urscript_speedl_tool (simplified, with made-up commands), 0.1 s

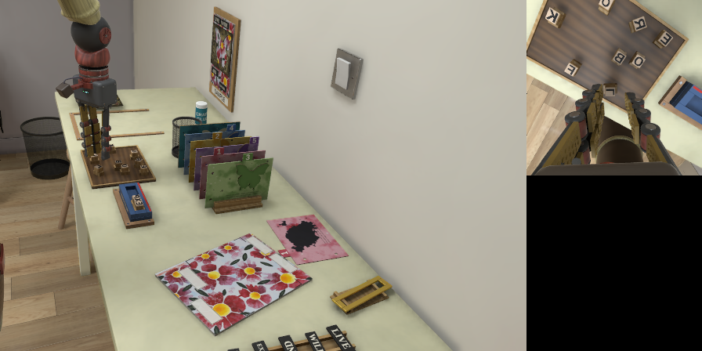R -345 520 1051, 1 100 -1, 86 -1 -51, 28. Camera 596, 5 46 89, 99 -11 0

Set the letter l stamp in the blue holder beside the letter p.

speedl(in_tool([0.007, 0.001, 0.031, 0.06, 0.06, 0.10]), a=5)
rq_move(200)
